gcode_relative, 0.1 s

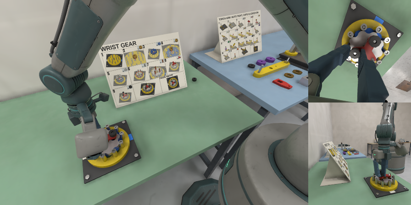R 531 350 78, 0 0 -100, -100 10 0, 26. Camera 175 368 499, 57 -45 -69, -65 -76 -4

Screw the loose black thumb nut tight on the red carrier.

G91 G1 X1.3 Y2.1 Z-0.1 A0.0 B0.1 C-11.4 S17.7
